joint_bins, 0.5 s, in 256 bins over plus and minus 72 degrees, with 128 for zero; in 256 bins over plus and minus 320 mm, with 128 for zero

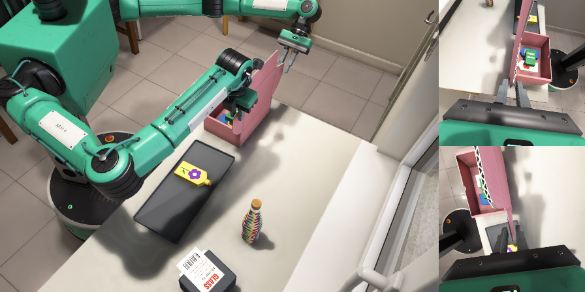R joints 96 30 -81 91 97 -90 -7, 628 -77 932, 6 19 -98, 94 -35 -1, 17. L joints 84 30 -66 49 115 -101 -85, 736 217 899, -24 -62 -74, -94 35 0, 18. Torso joints 463. Base. Camera 724 -764 1651, -13 61 -78, 97 23 2

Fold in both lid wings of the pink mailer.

127 128 126 128 127 131 128 40 127 129 127 132 129 131 130 41 128 128 128 128
